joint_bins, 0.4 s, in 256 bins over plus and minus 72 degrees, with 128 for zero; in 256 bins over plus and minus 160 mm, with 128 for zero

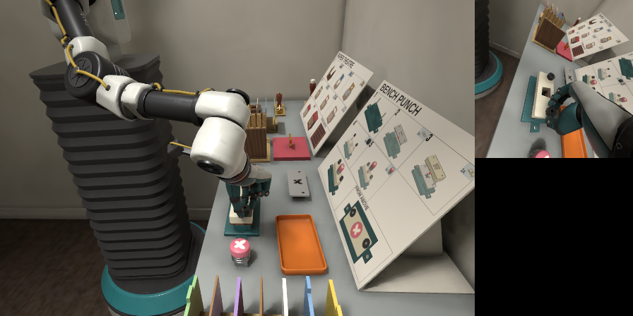R joints 27 43 52 74 -87 -90, 428 -496 71, 0 0 -100, 45 90 0, 20, tips 15 29 124, 24 64 125, 6 65 125, -11 43 56, -22 42 51. Torso joints 451. Base. Camera 439 -998 460, -3 88 -47, 100 0 -7

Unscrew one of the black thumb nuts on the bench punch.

90 139 172 128 176 201 67 129 127 128 128 129 128 128 128 128 128 126 133 128 126 130 128 128 128 128
